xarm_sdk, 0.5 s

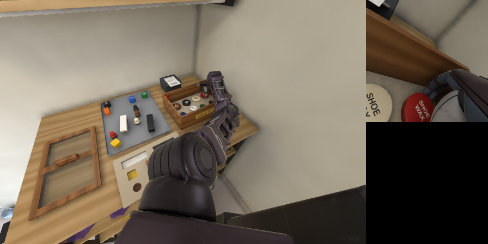R -4 -773 34, 1 -4 -100, 13 -99 4, 54, tips 13 6 105, 20 72 105, 6 72 105, -8 35 47, -18 35 43. Base. Head -83 49. Camera 58 -82 525, 8 -65 -75, -99 -12 0
arm.set_servo_cartesian([-4.0, -772.5, 34.3, 177.9, -0.2, 7.3])
arm.set_gripper_position(566)
arm.move_thumb(12.6, 6.0, 104.8)
arm.move_index(20.1, 72.4, 105.5)
arm.move_middle(5.7, 72.2, 105.5)
arm.move_ring(-8.1, 34.9, 47.3)
arm.move_little(-18.2, 34.9, 43.0)
base.move(0.0, 0.0, 0.0)
head.move(-83.0, 48.7)

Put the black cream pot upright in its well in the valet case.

arm.set_servo_cartesian([-4.1, -772.6, 34.3, 177.9, -0.1, 7.3])
arm.set_gripper_position(650)
arm.move_thumb(12.6, 2.2, 104.7)
arm.move_index(20.2, 76.2, 105.4)
arm.move_middle(5.7, 76.1, 105.5)
arm.move_ring(-8.1, 33.8, 54.0)
arm.move_little(-18.2, 33.3, 47.1)
base.move(0.1, 0.1, 0.0)
